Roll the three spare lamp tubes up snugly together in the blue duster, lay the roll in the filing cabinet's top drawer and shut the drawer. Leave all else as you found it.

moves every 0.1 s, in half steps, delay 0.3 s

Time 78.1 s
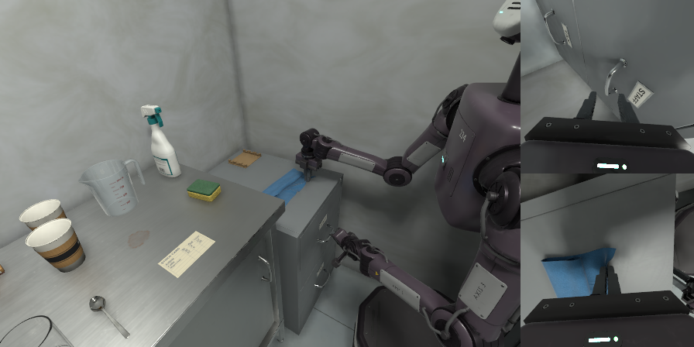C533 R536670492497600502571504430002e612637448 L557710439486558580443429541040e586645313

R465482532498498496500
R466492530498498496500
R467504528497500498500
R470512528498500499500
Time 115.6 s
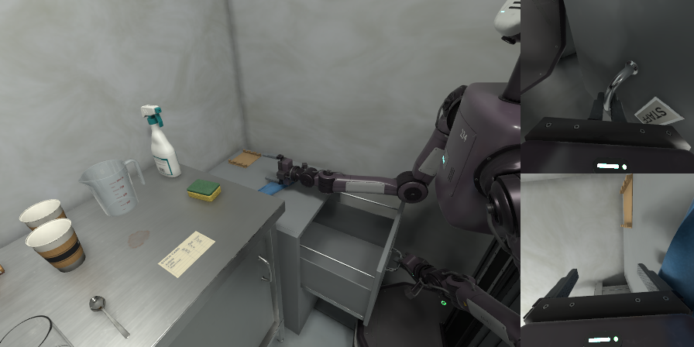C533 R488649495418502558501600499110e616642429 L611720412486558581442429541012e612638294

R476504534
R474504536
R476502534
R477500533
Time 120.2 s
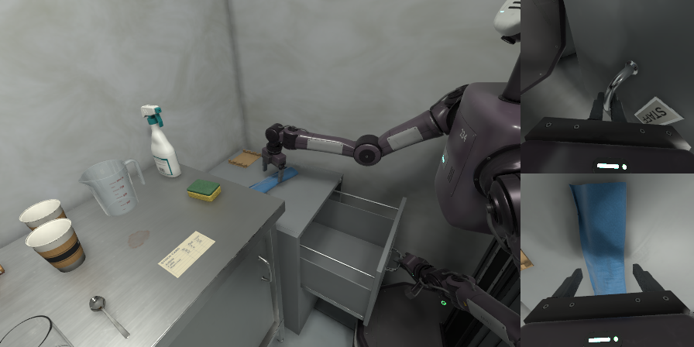C533 R495662494489599506562511422093e583613451 L611720412486557581443429540012e612638294

R504508498500500497500
R505502496
R505496493498500499500
R506498492
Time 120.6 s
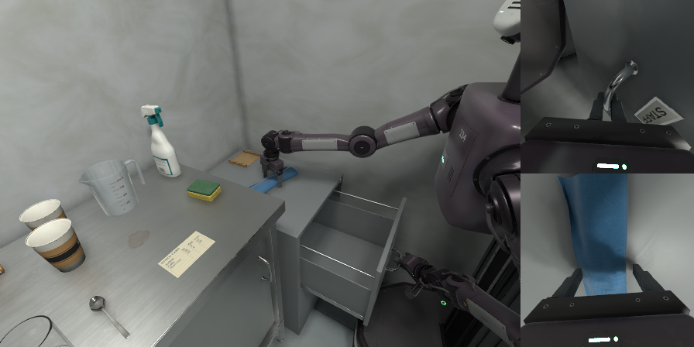C533 R495671494497600504562505422093e578605453 L611720412486557581443429540012e612638294

R507498493498500499500
R509500491497500498496
R507498493497500498500
R506498492497500498496
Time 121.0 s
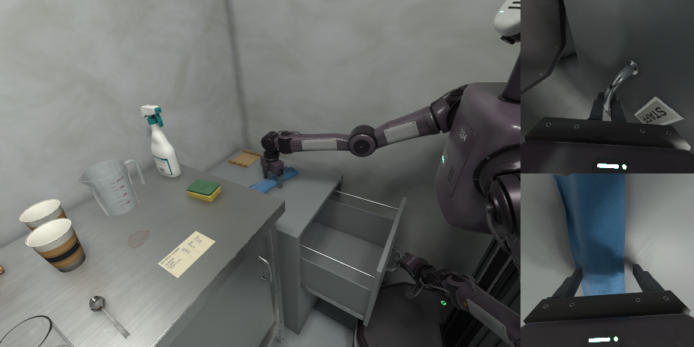C533 R495671493498600503562504422089e578605453 L611720412486557581443429540012e612638294

R506498495
R506498495498500499496
hold
R502498497500500500496
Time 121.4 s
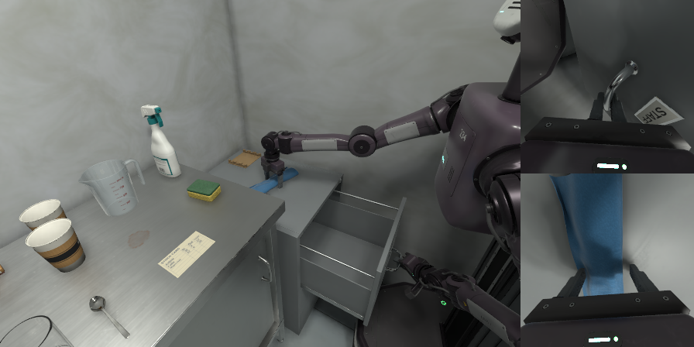C533 R497671492499600501562501421081e578605453 L611720412486557581443429540012e612638294

hold
R501496498500500500496
hold
R504498498500500500496
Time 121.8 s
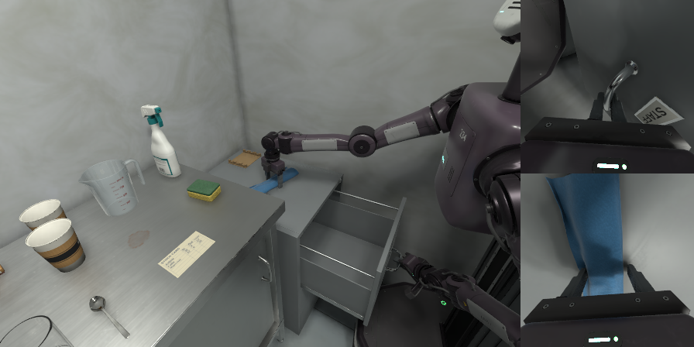C533 R497671492500600500562500421073e578605453 L611720412486557581443429540012e612638294

R504498498
R504498498502500501496
hold
R502498497500500500496
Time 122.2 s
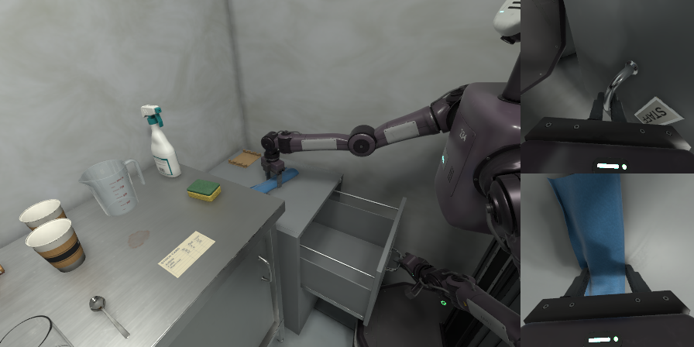C533 R497671492500600500562500421065e578605453 L611720412486557581443429540012e612638294

hold
R501498498500500500496
hold
R504498498500500500496
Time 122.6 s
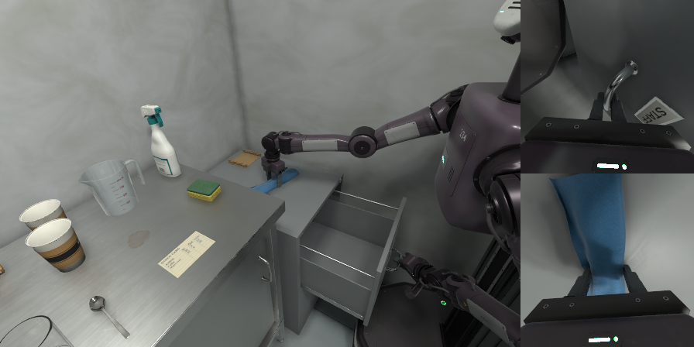C533 R497671492500600500562500421058e578606453 L611720412486557581443429540012e612638294

hold
R504500498500500500496
hold
R502500497500500500496
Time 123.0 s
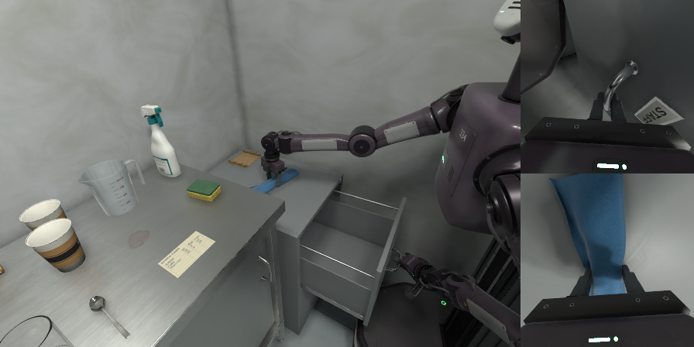C533 R497671492500600500562500421052e578605453 L611720412486557581443429540012e612638294

R502502497
R504500498500500500496
hold
R504500498500500500496
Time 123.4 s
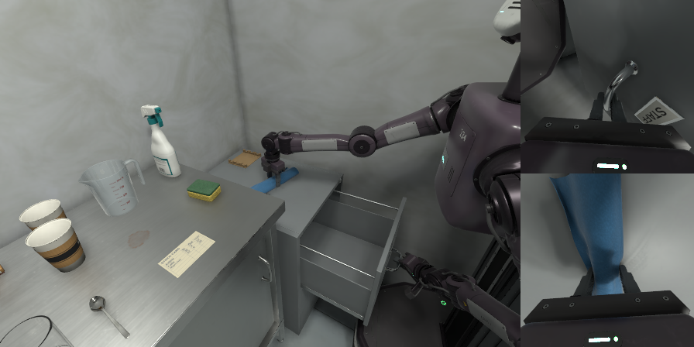C533 R497672491500600500562500421044e578605453 L611720412486557581443429540012e612638294

hold
R502498497500500500496
hold
R502500497500500500496
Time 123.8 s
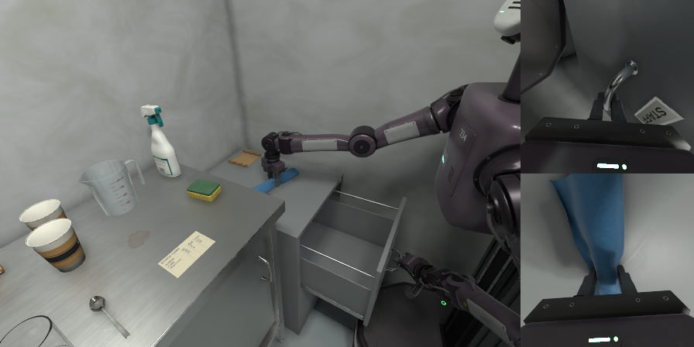C533 R497672491500600500562500421037e578605453 L611720412486557581443429540012e612638294

hold
R504500498
hold
R504500498500500500496
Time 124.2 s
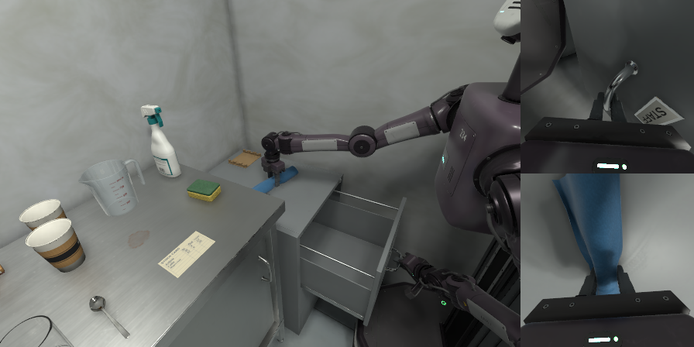C533 R497672491500600500562500421032e578605453 L611720412486557581443429540012e612638294

hold
hold
hold
hold
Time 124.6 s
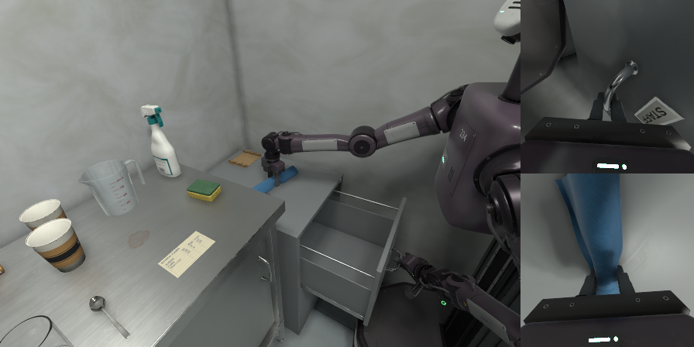C533 R497672491500600500562500422032e578606453 L611720412486557581443429540012e612638294

hold
hold
hold
hold
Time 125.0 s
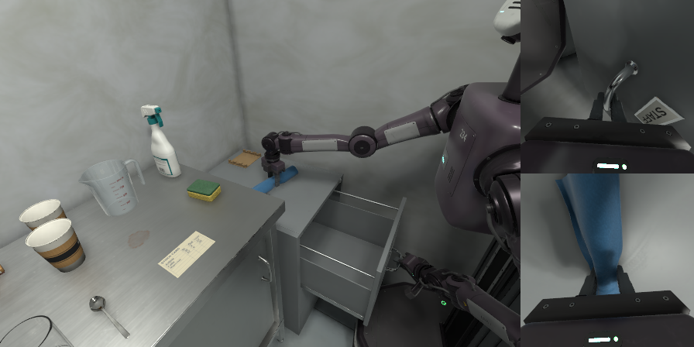C533 R497672491500600500562500422032e578606453 L611720412486557581443429540012e612638294

hold
hold
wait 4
R504502498500500500506
hold
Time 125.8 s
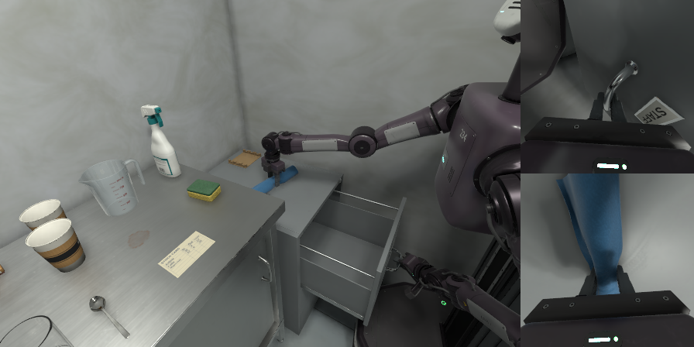C533 R497671491500600500562500422032e578606453 L611720412486557581443429540012e612638294

hold
R504502498501500498506
hold
hold
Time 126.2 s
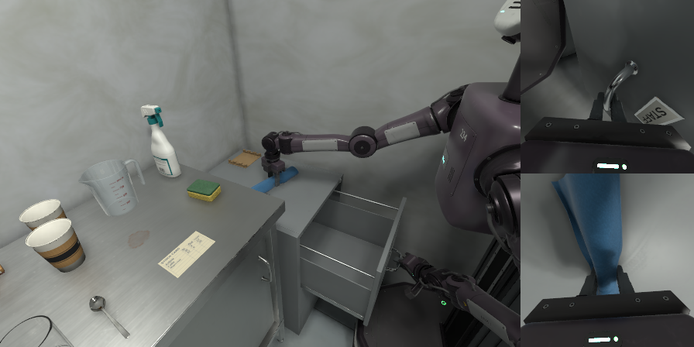C533 R497671491499600500562500421031e578606453 L611720412486557581443429540012e612638294

R504492498500500503500
R506478495502500504500
R511460491504500505506
R518446486506498509506
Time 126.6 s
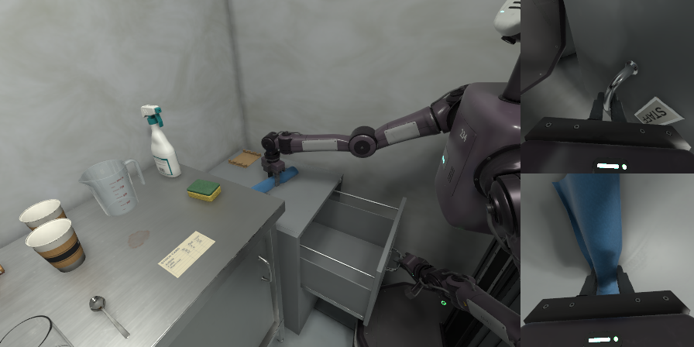C533 R497671491500600500562500421031e578606453 L611720412486557581443429540012e612638294

R539456473506496509506
R559476459504492508506
R572490448503490507506
R578496443503488507506
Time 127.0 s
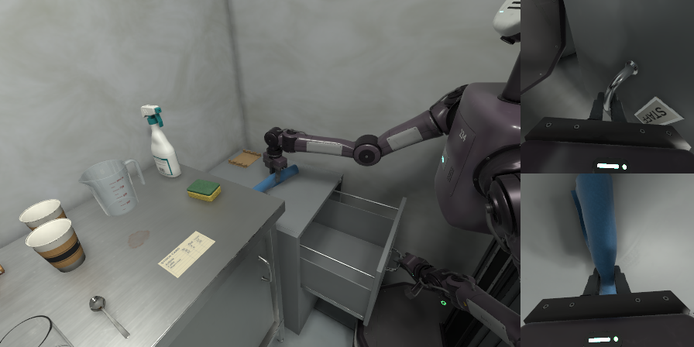C533 R499664490495600503562506422023e584615450 L611720412486557581443429541012e612638294

R579498441504488508506e583560473
R579498441504488508500
R579498441503486507500
R579500441504486508500
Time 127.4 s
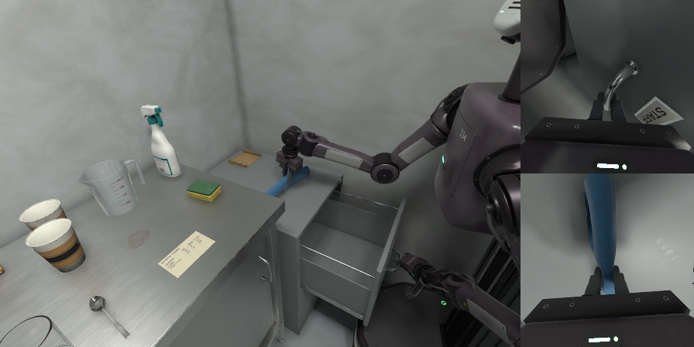C533 R514661479488599506567512427020e600632444 L611720412486557581443429541012e612638294

R581500442504488508500
R579500444504488508500
R578498443504488508500
R574498445505488506500e594504486
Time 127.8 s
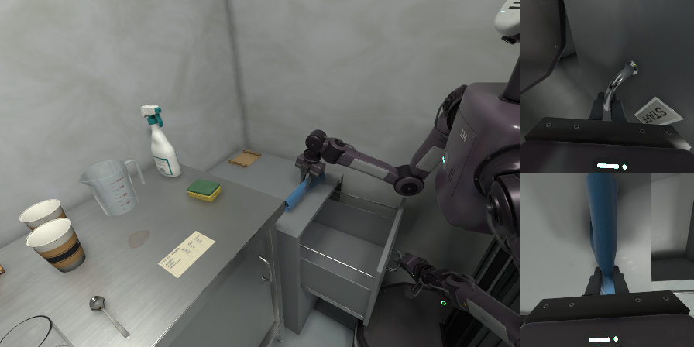C533 R531660467481598507573519434020e620642437 L611720412486557581442429541012e611638294

R557498457504492505500e575498495
R537500472502494504500e550496496
R518500486
hold
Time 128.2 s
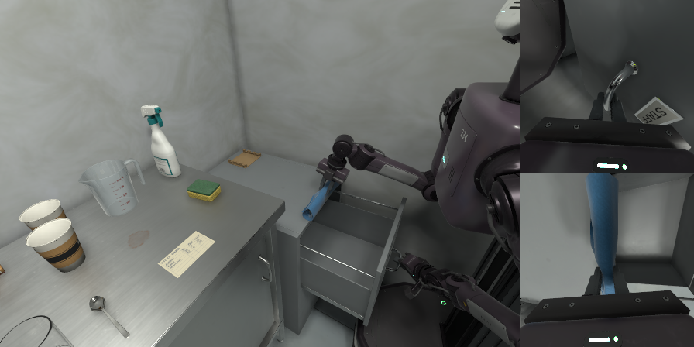C533 R548660454474596509577526442020e642645432 L611720412486557581442429541012e611638294

hold
hold
hold
hold
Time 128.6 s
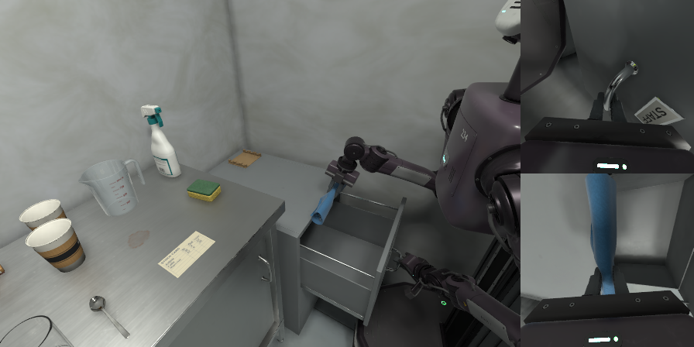C533 R553660451472596509578528444020e649645432 L611720412486557581442429541012e611638294

hold
hold
hold
hold
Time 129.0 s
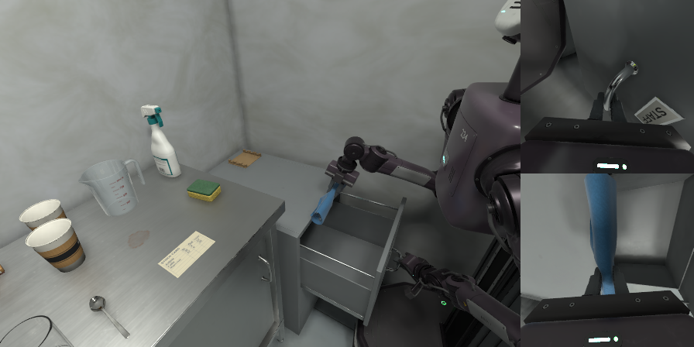C533 R553660451473596509578528444020e649645432 L611720412486557581442429541012e611638294

hold
hold
R511506491
R522518483
R535532476
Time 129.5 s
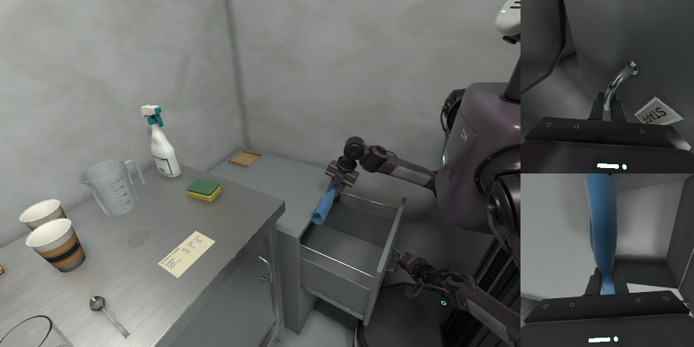C533 R553660451473596509578528444020e649645432 L611720412486557581442429541012e611638294

R542546469498500499500
R536562474497500493500
R524574483495500489500
R514582488494500488500
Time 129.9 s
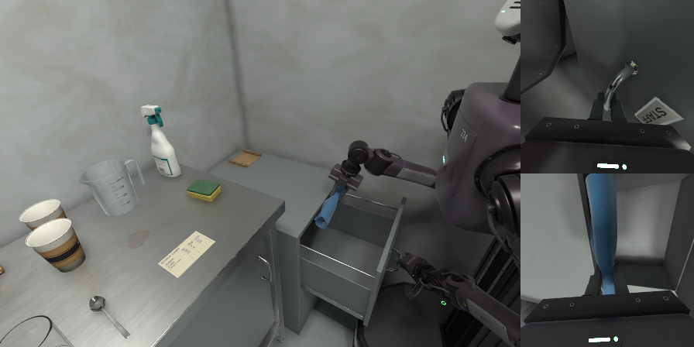C533 R557665448473596509578528444020e656644431 L611720412486557581442429541012e611638294

R509588491495502487500
R506590495495502487500
R505588496497500488500
R504588498497500488500
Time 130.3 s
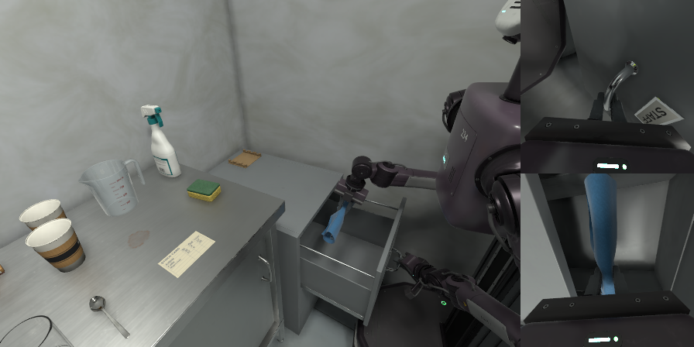C533 R563681443479598506580520443020e662642426 L611720412486557581442429541012e611638294

R500588500497500490500
R496586502497500493500
R495586504497500493500
R492586504497500493500
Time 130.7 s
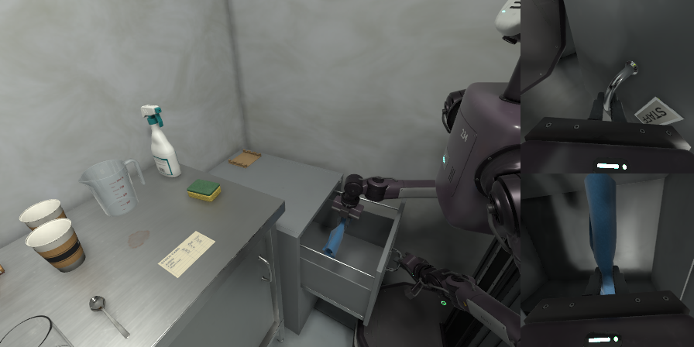C533 R564701443490599503581510442020e657643422 L611720412486558581442429541012e611638294

R490586507499500494500
R490586507501500496500e450504501
R490586507501500496500
R491576506
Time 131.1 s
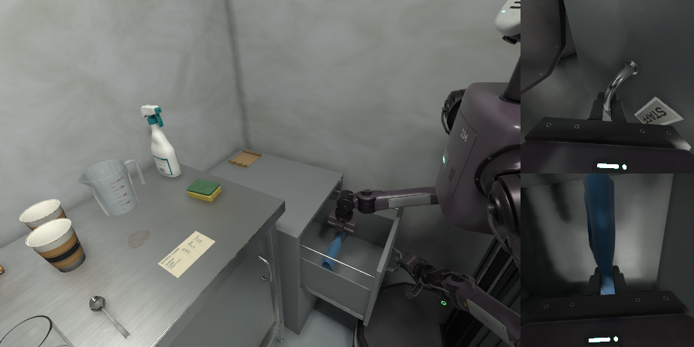C533 R562724444496600500581503442020e646645420 L611720412486558581442429541012e611638294

R494566505501500498500
R499554502
R501540498500500500500
R506526495
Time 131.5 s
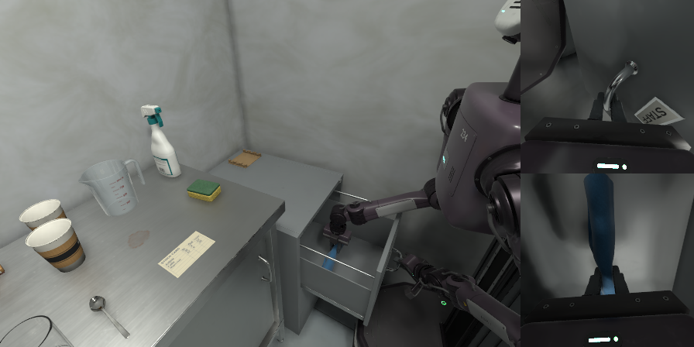C533 R560741445499600500582501442020e638645421 L611720412486558581443429541012e611638294

R510516493
R510512493
R506508495500500500510
R504504498
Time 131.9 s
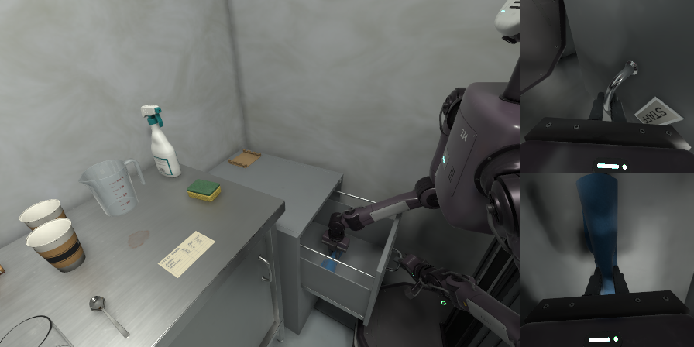C533 R560750445500600500581500442020e632645423 L611720412486558581443429541012e611638294

hold
hold
hold
hold
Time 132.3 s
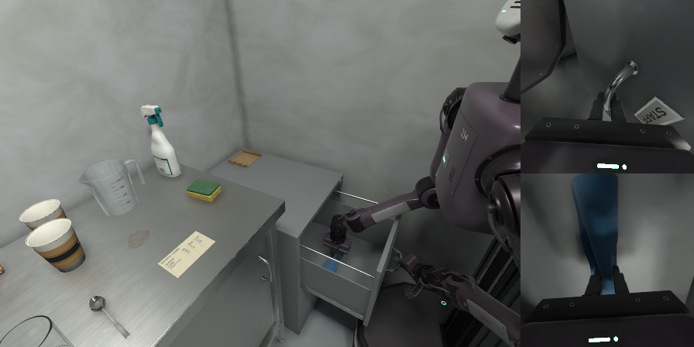C533 R561752444500600500581500442020e632645423 L611720412486558581443429541012e611638294

R501500498500500500512
hold
R500500500500500500513
R500498500
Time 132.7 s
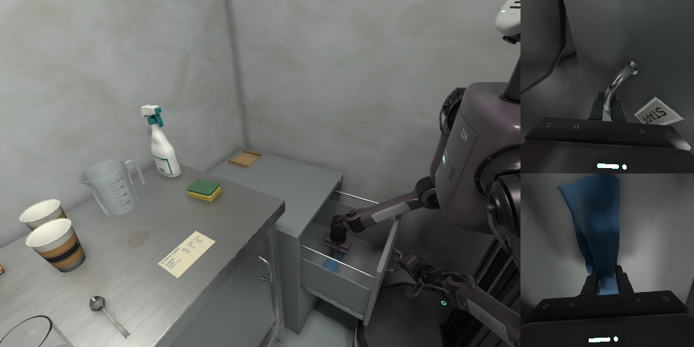C533 R562753444500600500581500442030e632645423 L611720412486558581443429541012e611638294

R500494500500500500515
R501492498
R501492498
hold
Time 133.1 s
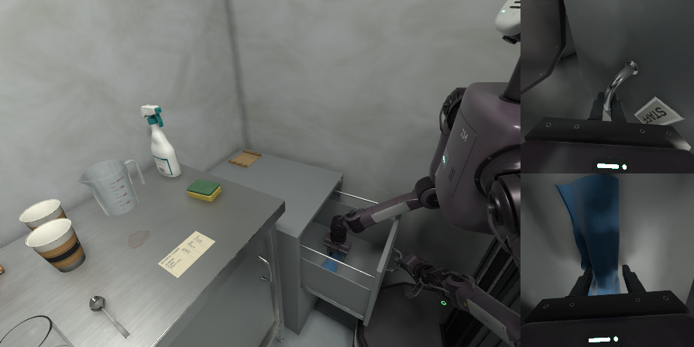C533 R562753444500600500581500442062e632645423 L611720412486558581443429541012e611638294

hold
hold
R499490502
R498478503
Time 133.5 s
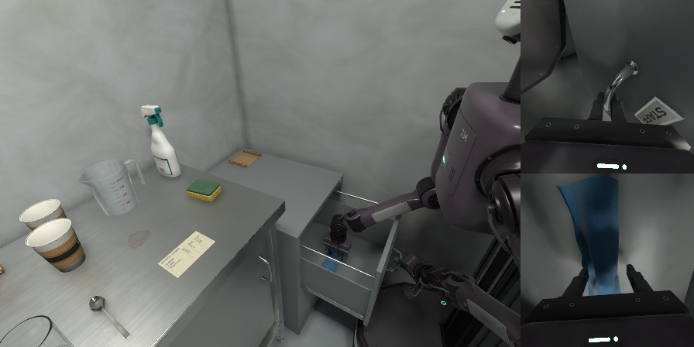C533 R562752444500600500581500442070e633645423 L611720412486558581443429541012e611638294

R498460503
R496442502
R500428500500500503500
R504418498501500506500
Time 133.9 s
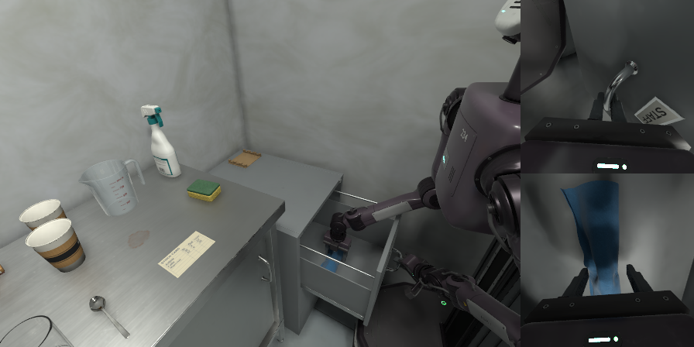C533 R561748445500600500581500442070e634645423 L611720412486558581443429541012e611638294

R509414494501500506500
R510418493
R506438495500500503500
R505460496
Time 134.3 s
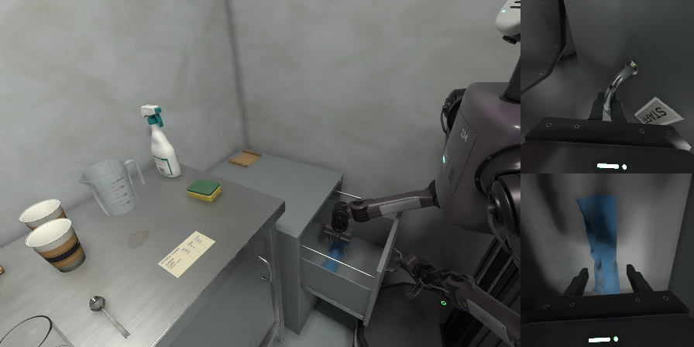C533 R562729444497600501581503442070e646645420 L611720412486557581443429541012e611638294

R504480498
hold
hold
hold
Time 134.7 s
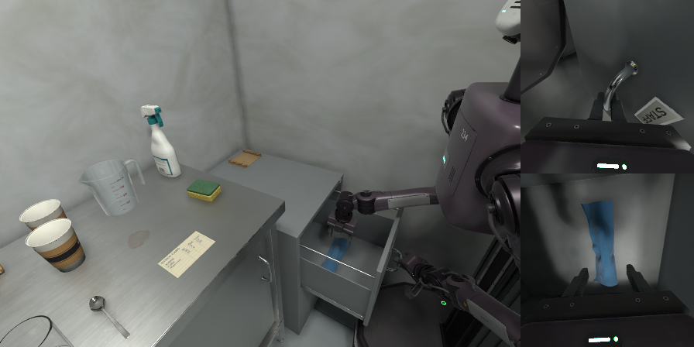C533 R563720444495600501581504442070e650645420 L611720412486557581442429541012e611638294

hold
R502482497500500503500
R506462495
R510436493502500504500 L498502499
R512414494503500507500 L497502500
R505402496502500511500 L491502506
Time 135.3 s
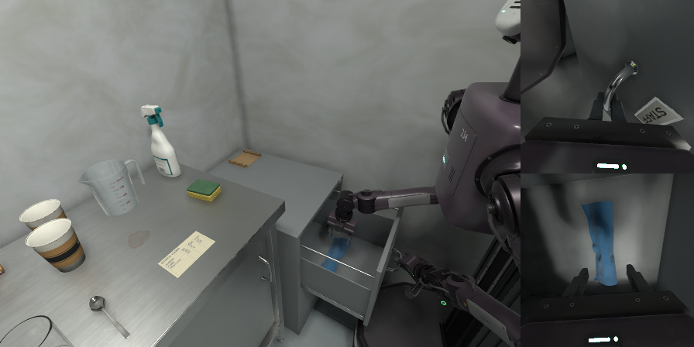C533 R563718443495600501581505442070e651644420 L611720412486557581443429541012e611638294

R497398500505500513500 L483500510
R494398505507498515500 L474500516
R491400509507498517500e520496531 L469500520
R489410509506500516500e510498531 L464500523
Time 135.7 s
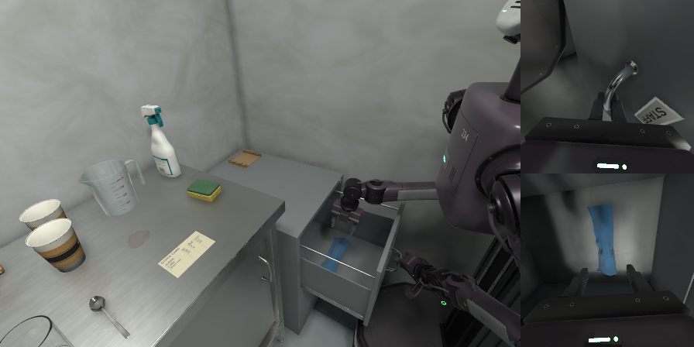C533 R565701442489599502581510442070e658643421 L611720412486557581442429541012e611638294

R487422508505500513500e500500527 L457500529
R483436510506500509500e490502520 L446500538
R482450512504500505500e481504516 L437500544
R480462515502500504500e475506511 L431500549
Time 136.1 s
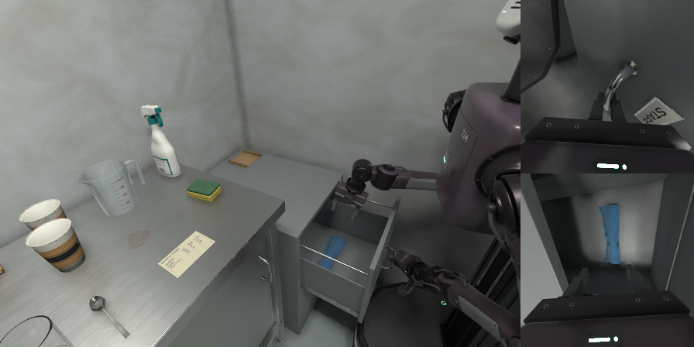C533 R563679444477597507579523443070e663642428 L606720416486558581442429541012e609640296

R480470515502500504500e474506509 L427500551
R478472517502500504500e473506507 L424500551
R480472515 L424500551
R480472515500500503500 L424500551
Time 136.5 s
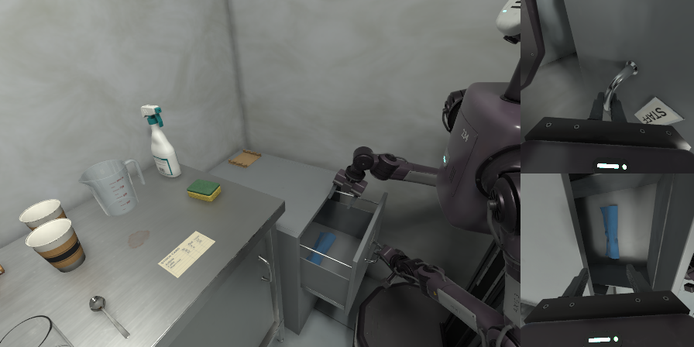C533 R559667446472595510578529444070e659643431 L594720424487558581442429541012e604642302

R480472515502500504500 L427500551
R480470515 L427500551
R482472514503500502500 L429500548
R485478511 L438500542
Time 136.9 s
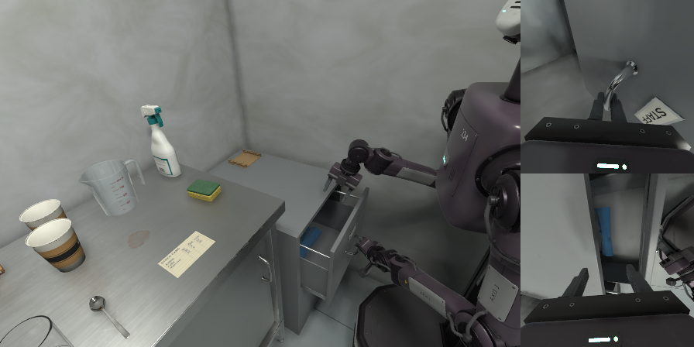C533 R554661450469595511577531444070e653644432 L578720435487558581442429541012e596645313

R490484507 L448500534
L463500525
R500496500 L472500519
L474500516
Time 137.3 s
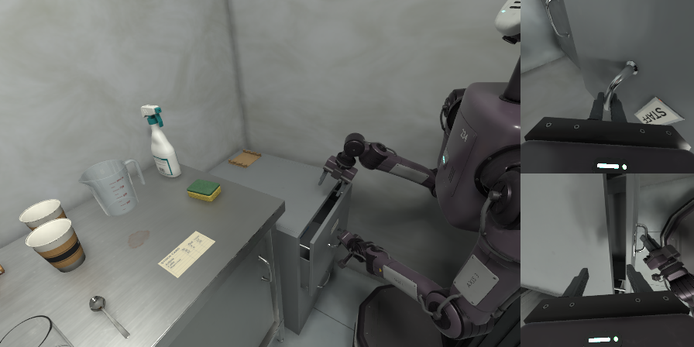C533 R550655453468594513576534445070e647645435 L564720446487557581442429541012e588645324

L474500516
L482500512
L491500506
hold
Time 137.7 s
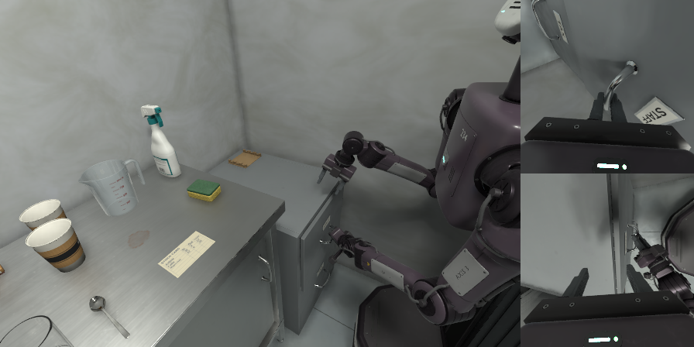C533 R549654454468594513576534445070e645645435 L556720452487557581442429541012e583644332

hold
hold
hold
hold
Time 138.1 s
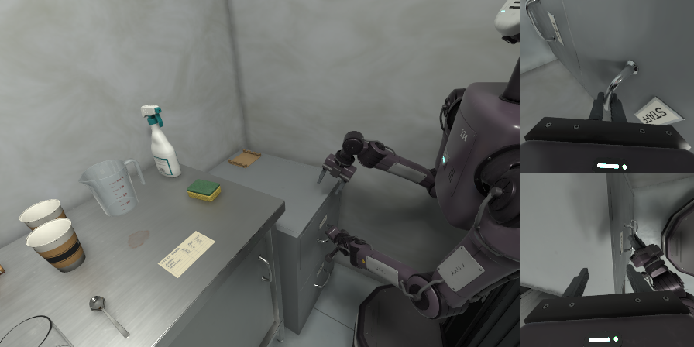C533 R549654453468594513576534445070e646645435 L554720453487557581443429541012e582644333

L494500501497500500520
hold
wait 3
L503496500
L505494493
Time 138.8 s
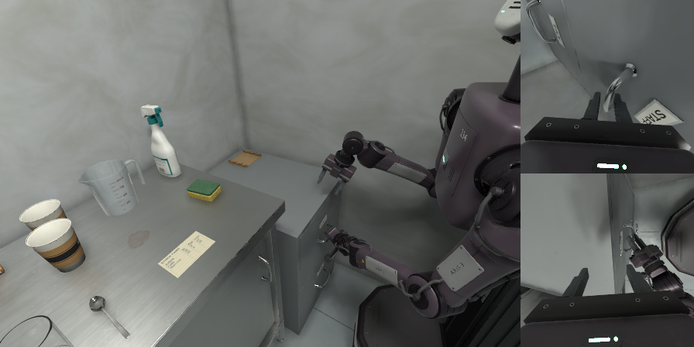C533 R549655454468594513576534445070e645645435 L553720453486558580442429541032e582644333

L504488483
L505478469
L510466451
L513458440
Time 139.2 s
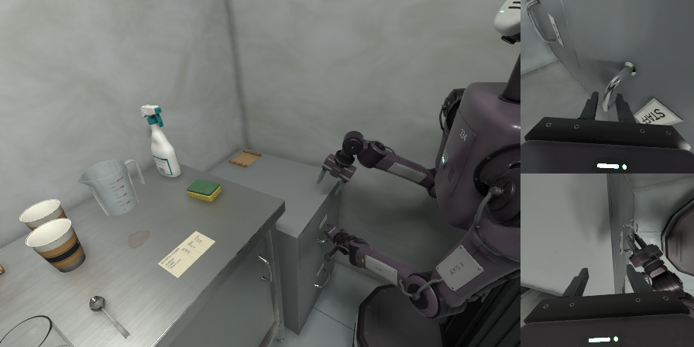C533 R549654454468594513576534445070e646645435 L554720453487558580443430542032e582644332

L511456439
L510462448
L508474464
L507486480
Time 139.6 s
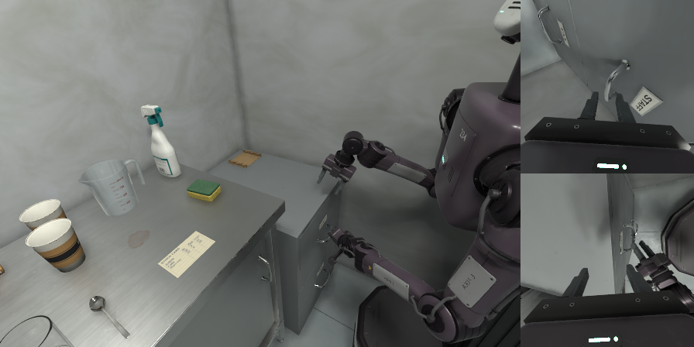C533 R549654454468594513576534445070e646645435 L556713443486558580443430542032e584645319

hold
L501498498
hold
hold
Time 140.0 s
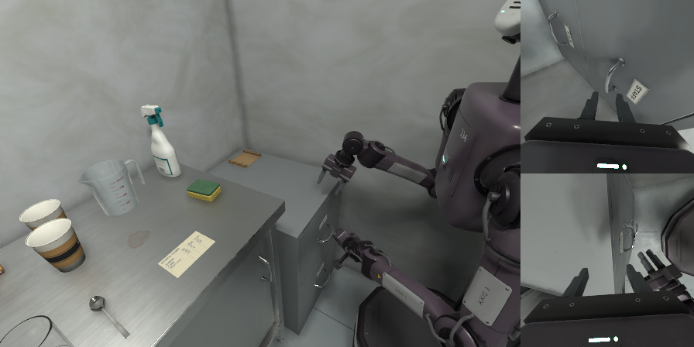C533 R549654453468594513576534445070e646645435 L557707435487558580443430542032e585644308

hold
hold
hold
hold
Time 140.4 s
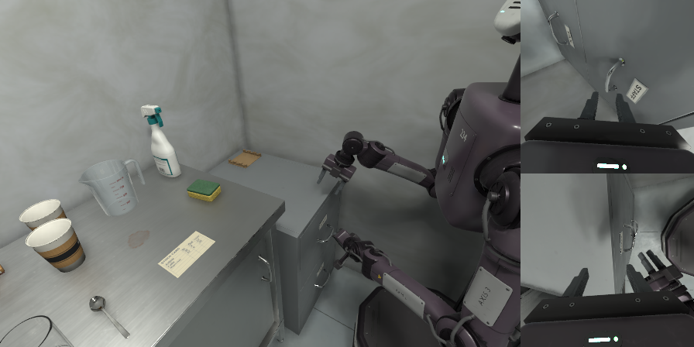C533 R549654453468594513576534445070e646645435 L557707435487558580443429542032e585644308

hold
hold
hold
hold
